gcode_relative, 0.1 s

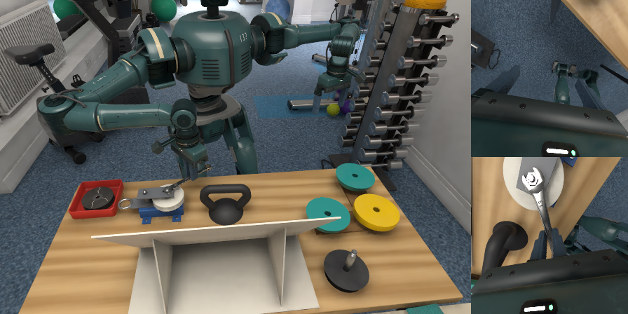R 330 -235 83, -1 0 -100, -97 -26 1, 13. L 323 298 164, 1 0 -100, 0 -100 0, 110. Base. Camera 935 -423 655, -68 38 -63, 49 87 0

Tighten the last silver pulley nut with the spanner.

T1 G91 G1 X2.1 Y0.1 Z0.4 A-0.1 B0.0 C-1.3 S0.0
